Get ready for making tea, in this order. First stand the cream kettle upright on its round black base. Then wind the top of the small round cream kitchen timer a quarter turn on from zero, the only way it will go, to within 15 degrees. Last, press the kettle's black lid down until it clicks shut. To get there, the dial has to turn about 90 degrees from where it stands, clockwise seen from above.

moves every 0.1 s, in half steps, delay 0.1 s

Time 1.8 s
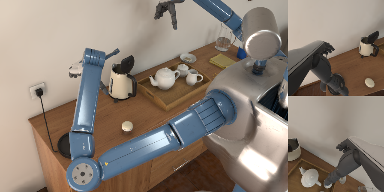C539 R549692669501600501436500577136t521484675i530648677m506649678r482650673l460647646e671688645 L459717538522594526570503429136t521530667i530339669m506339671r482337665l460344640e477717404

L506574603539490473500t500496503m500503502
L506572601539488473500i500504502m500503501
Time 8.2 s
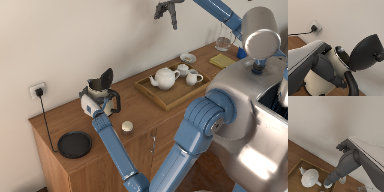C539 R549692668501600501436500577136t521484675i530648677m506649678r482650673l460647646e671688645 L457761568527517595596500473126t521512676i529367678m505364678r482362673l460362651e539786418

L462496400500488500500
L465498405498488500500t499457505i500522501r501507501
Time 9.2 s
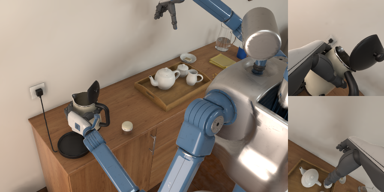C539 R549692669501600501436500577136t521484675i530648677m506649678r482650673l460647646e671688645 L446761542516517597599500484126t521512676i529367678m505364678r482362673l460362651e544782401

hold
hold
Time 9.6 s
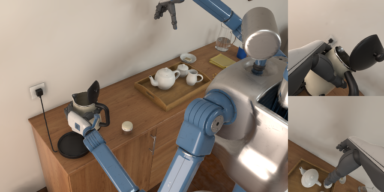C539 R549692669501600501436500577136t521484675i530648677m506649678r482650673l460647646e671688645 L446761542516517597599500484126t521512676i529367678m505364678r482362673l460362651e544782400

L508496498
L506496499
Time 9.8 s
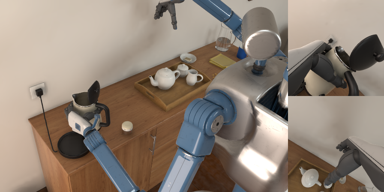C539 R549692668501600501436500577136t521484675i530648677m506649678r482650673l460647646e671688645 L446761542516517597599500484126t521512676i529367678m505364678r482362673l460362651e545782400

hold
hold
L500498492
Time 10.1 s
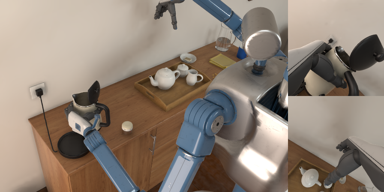C539 R549692668501600501436500577136t521484675i530648677m506649678r482650673l460647646e671688645 L446761542516517597599500484126t521512676i529367678m505364678r482362673l460362651e545782400

L495498477t500458506i501523501r501506500l500503501
L484502454
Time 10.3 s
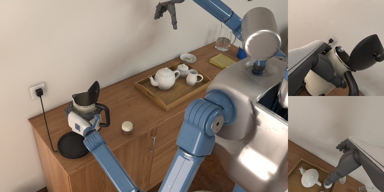C539 R549692669501600501436500577136t521484675i530648677m506649678r482650673l460647646e671688645 L446761541516517597599500484126t521512676i529367678m505364678r482362673l460362651e545782400

L476504438
L469506425
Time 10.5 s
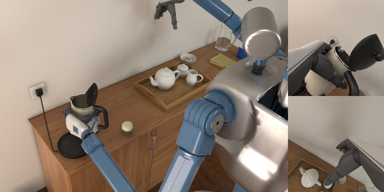C539 R549692669501600501436500577136t521484675i530648677m506649678r482650673l460647646e671688645 L442762534516517597599500484129t521516675i529367678m505364678r482362673l460363651e543777391

L469506421e461454453
L472510426e471468471
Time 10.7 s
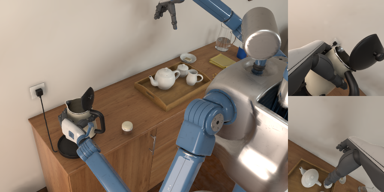C539 R549691668501600501436500577136t521484675i530648677m506649678r482650673l460647646e671688645 L438763525516517597599500484129t521516675i529367678m505364678r482362673l460363651e542772384

L479514441
L486520462
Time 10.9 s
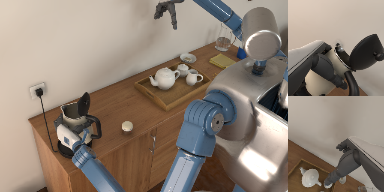C539 R549691668501600501436500577136t521484675i530648677m506649678r482650673l460647646e671688645 L436765518516517597599500484129t521516675i529367678m505364678r482362673l460363651e542770381

L494524481t498456506i500522501m501515500r501506501l501502501
L501526494
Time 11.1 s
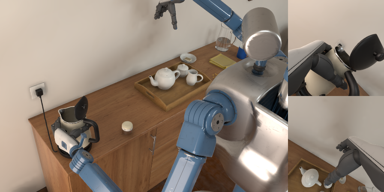C539 R549692669501600501436500577136t521484675i530648677m506649678r482650673l460647646e671688645 L434768516516517597599500484128t521515675i529367678m505364678r482362673l460363651e543770381

L504522499
L506514501t501458505i500523501m501517499l501501500
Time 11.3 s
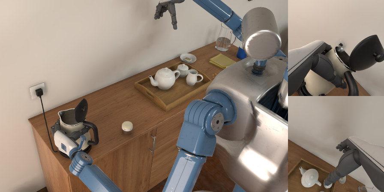C539 R549692669501600501436500577136t521484675i530648677m506649678r482650673l460647646e671688645 L434770516516517597599500484127t520513676i529367678m505363678r482361673l460362651e545772382

R506500499 L506508499
hold
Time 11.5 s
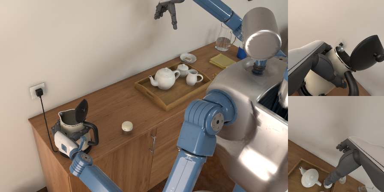C539 R549692669501600501436500577136t521484675i530648677m506649678r482650673l460647646e671688645 L434771516516518597599501484125t522512676i530367678m506363678r483361673l461362650e544772382

Li500524501r500507501l499503501
L504504499499500496500
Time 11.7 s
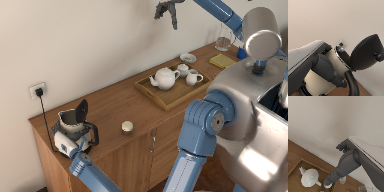C539 R549692669501600501436500577136t521484675i530648677m506649678r482650673l460647646e671688645 L434771516516518597599501484125t522511676i530367678m506363678r483361673l462362650e544772382

hold
R504500499
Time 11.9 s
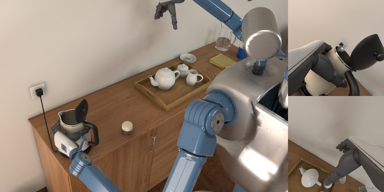C539 R549692669501600501436500577136t521484675i530648677m506649678r482650673l460647646e671688645 L434771516516519597599501483125t523512676i530367678m506363678r483362673l461362651e544771382

L504494499500500498500t497460505
hold
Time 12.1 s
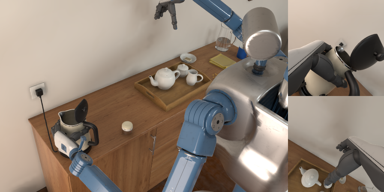C539 R549692669501600501436500577136t521484675i530648677m506649678r482650673l460647646e671688645 L434771516516519597599501483125t523512676i530367678m506363678r483362673l461362651e544771382

hold
hold
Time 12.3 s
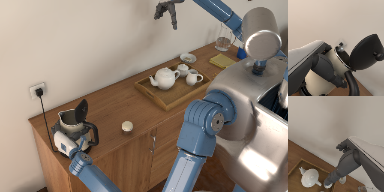C539 R549692668501600501436500577136t521484675i530648677m506649678r482650673l460647646e671688645 L434771516516519597599501483126t522513676i530367678m506364678r483362673l461363651e544771382

L506494499500500498500
hold
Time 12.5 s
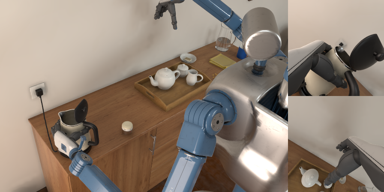C539 R549692668501600501436500577136t521484675i530648677m506649678r482650673l460647646e671688645 L434771516516519597599501483126t522513676i529367678m506364678r483362673l460363651e544771381

hold
hold
R504502499 Lt497461506i500522501m501515500l501502501
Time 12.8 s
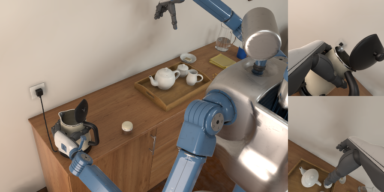C539 R549692669501600501436500577136t521484675i530648677m506649678r482650673l460647646e671688645 L434770516516519597599501483126t522513676i529367678m505364678r482362673l460363651e544771381

R502506491500498500500t500503501i500497501m500496500r500496500l500497501 L504498501500500502500t499482504i500511501m500507500r500503500l500501500
R497514478500494500500t500507501i500493501m500493500r500493500l500495503 Lt501499500i500499500m499500500r500500501l500499500
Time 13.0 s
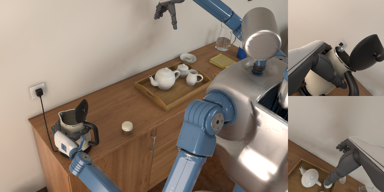C539 R549692668501600501436500577136t521485675i530648677m506648678r482649673l460646646e671688645 L434770516516518597599502483129t520516675i529367678m505363678r482361673l461362651e544771382

R489526459500486500500t500510501i500490501m500490500r500490500l500493504 Lt502498500m500499500r500499500
R481538441500480502500t500510500i500490500m500490500r500490500 Lt501498500i500499500
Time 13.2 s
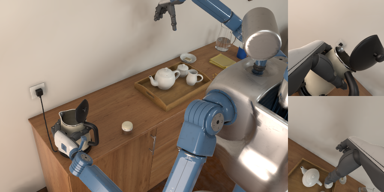C539 R548693666501600501434500575132t521490677i530642678m506644678r482644673l460644648e671689645 L434770516516518597599502483130t520516675i529366678m505363678r482361673l460363651e544772382

R475550422498476502500t500510500i500491500m500489500r500490500l501494503 Lt501499500i500499500m501499500r500499500l500498499
R470560406498472500500t500510500i500490500m500489500r500490500l501494503 Lt501501499i500498500m500498500r500498500l500497499
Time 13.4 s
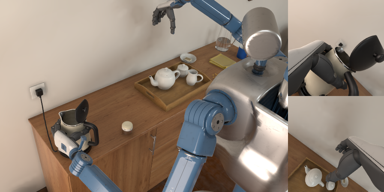C539 R544699656501600502426499568115t521498677i530634678m506635678r482636673l460639650e670694644 L434770516516518597599502483130t521515675i529365678m505362678r482360673l460363651e544771382

R466564399498468500500t500511500i500490500m500489500r500489500l500492503 Lt500507496i500494500m500494500r500494500l500494497
R465566397498468500500t500511500i500489500m500489500r500489500l500491503e436540487 Lt500512494i500487499m500488499r500487498l501492496
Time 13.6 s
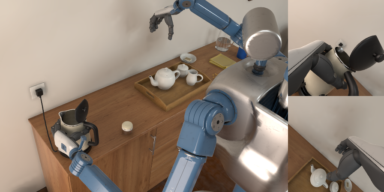C539 R540706646501600502419499559102t521505677i530627678m506628678r482629673l461633653e668698644 L434770516516519597599502483135t522517673i529362678m505359678r482358673l460360650e544771382

R465566397498468500500t500505500i500499500m500499500r500495500l500493503e433538486 Lt499513492i501479494m500483495r500485495l500487492
R465566395498466500500t501517500i500493500m500496500r500496500l500494502e431540484 Lt496510495i501479492m500486495r500488495l500488492
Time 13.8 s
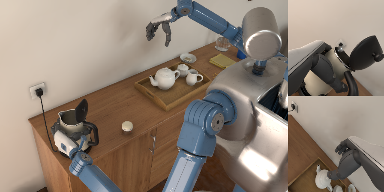C539 R536713635501600502413500549091t521511677i530623678m506623678r482623673l461628654e666702643 L434770516516519597599502483136t521526669i530349676m505349677r482348671l461354646e544771382

R462566392496464501500t500501500i500498500e426544481 Lt499505497i500489494
R462566392496464501500t500505500i500497500m500497500 Lt501501500i500492495l499492495
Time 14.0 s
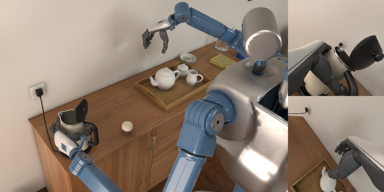C539 R532720624501600502407500537081t522519677i530620678m506622678r482622673l461624655e662706642 L435770516516519597599502483136t519531666i530342673m505342673r482342668l461350644e544771382

R462566392497466503500t499494500m500499500 L501504494500500498500t502498501i500499498l499495497
R464566391498466502500m500499500 L501508487502498498500t502498501i500499498l499495497
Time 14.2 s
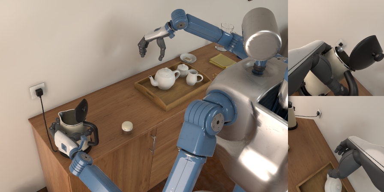C539 R528726613501600502403500525083t521516677i530620678m506621678r482621673l461624656e658710640 L434771516516519597599501483136t521530667i529344674m505342673r482342668l461346641e544771382

R464568391498464500500t500497500 L500504473t501498501i500499498
R462566392498464500500 L499498459502500500500t500498501i500497497
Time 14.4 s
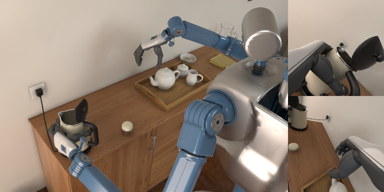C539 R525732604500600502401500516086t521513677i530620678m506621678r482621673l461624656e656713639 L434771514516518597599500484136t522529667i529346675m505342673r482342668l460345641e544771382

R463566393498466502500 L493490438t500497502
R463566395498466502500 L491486422t500497502
